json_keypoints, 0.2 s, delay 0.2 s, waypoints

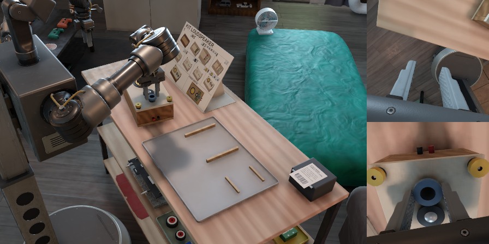R 509 23 925, 0 0 -100, -99 12 0, 41. L 402 400 1053, 0 0 -100, -3 -100 0, 36. Base. Camera -167 -1147 1892, 45 62 -64, 81 -58 1
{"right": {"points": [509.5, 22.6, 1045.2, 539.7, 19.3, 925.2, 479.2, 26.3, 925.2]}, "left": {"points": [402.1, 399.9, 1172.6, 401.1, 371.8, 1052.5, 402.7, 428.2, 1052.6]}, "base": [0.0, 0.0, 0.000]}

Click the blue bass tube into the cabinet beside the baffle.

{"right": {"points": [509.4, 22.4, 1031.8, 534.5, 19.7, 911.8, 483.8, 25.7, 911.9]}, "left": {"points": [402.0, 399.5, 1172.7, 400.8, 371.6, 1052.7, 402.7, 428.0, 1052.8]}}
